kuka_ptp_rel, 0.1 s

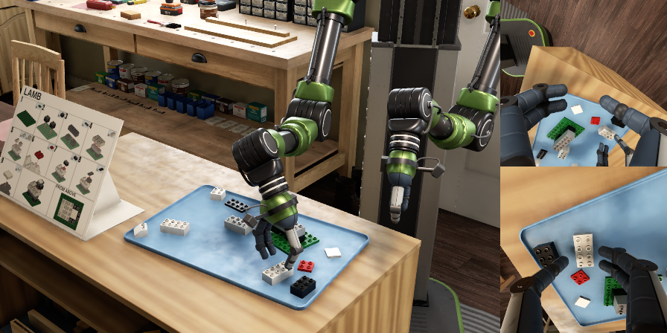R joints 13 27 79 36 -87 119, 657 -290 58, 0 1 -100, -62 -78 0, 44, tips 0 -31 146, 12 30 147, -12 30 147. L joints -32 23 98 -16 -84 -159, 573 -50 134, 0 0 -100, 99 -12 0, 42, tips 0 30 130, 12 -29 131, -12 -29 131. Torso joints 619. Base. Camera 1806 -136 827, -89 -17 -43, -18 98 -1

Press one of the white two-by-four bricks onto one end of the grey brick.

R: PTP_REL {A1 -0.06, A2 -0.03, A3 -0.58, A4 -0.23, A5 0.44, A6 -0.30}
